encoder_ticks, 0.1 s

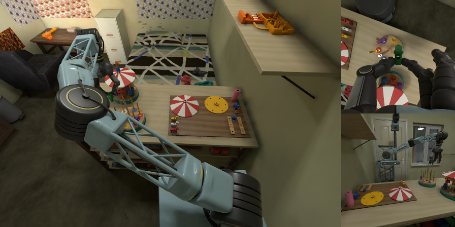R joints -68 65 -72 65 59 100 -92, 650 498 301, -25 -5 -97, -17 99 -1, 12, tips 0 -19 175, 30 94 177, 0 16 178, -30 94 176. Torso joints 526. Camera 15 198 889, 61 -5 -79, -8 -100 0
1273,2785,1233,2793,2716,3187,1006,12,0,-19,175,30,94,177,0,16,178,-30,94,176,526

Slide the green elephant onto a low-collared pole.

1273,2813,1252,2800,2737,3152,994,0,0,-6,170,30,94,177,0,-6,169,-30,94,176,526
